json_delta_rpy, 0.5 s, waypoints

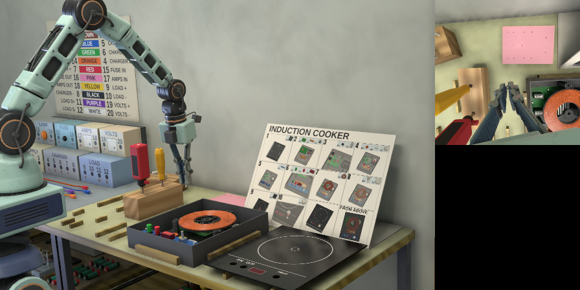R 551 -69 116, 13 3 -99, 20 -98 0, 7. Base. Camera -723 -1419 613, 71 67 -21, 67 -74 -7

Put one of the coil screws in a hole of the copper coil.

{"arm": {"position": {"x": -117.7, "y": -86.3, "z": -4.8}, "rotation": {"roll": 0.0, "pitch": 0.2, "yaw": -9.4}, "grip": 0.00}}
